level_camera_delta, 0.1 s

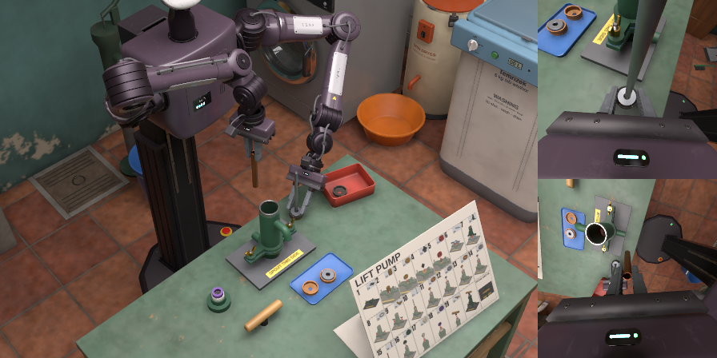R -74 1229 1309, 0 100 0, -88 0 48, 15. L 41 1511 1370, -35 70 -63, -88 0 48, 34. Base. Camera 1547, -2 71 70, 100 3 0

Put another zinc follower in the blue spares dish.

R500500500500500500485 L500488499500500500487 B500500500
